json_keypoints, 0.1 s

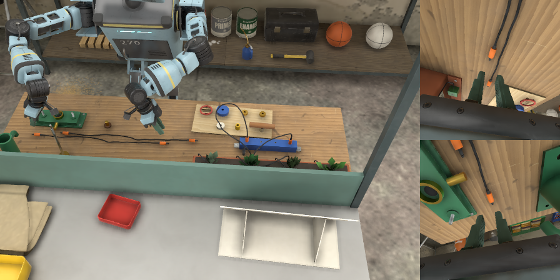R 585 -380 88, 0 -37 -93, 99 -10 4, 21. L 600 162 92, 3 39 -92, -100 -4 -5, 21. Base. Camera 1731 450 1398, -64 -5 -77, -7 100 -1
{"right": {"points": [584.7, -335.6, 199.2, 564.7, -378.0, 86.9, 605.2, -382.2, 88.6]}, "left": {"points": [596.1, 115.2, 202.8, 579.5, 160.9, 91.2, 620.2, 162.6, 93.3]}, "base": [0.0, 0.0, 0.000]}

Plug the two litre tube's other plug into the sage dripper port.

{"right": {"points": [589.6, -328.3, 174.9, 568.5, -383.5, 68.5, 609.3, -384.7, 68.9]}, "left": {"points": [601.9, 103.4, 177.2, 585.3, 159.4, 70.4, 626.0, 158.2, 71.3]}, "base": [0.0, -0.1, 0.000]}
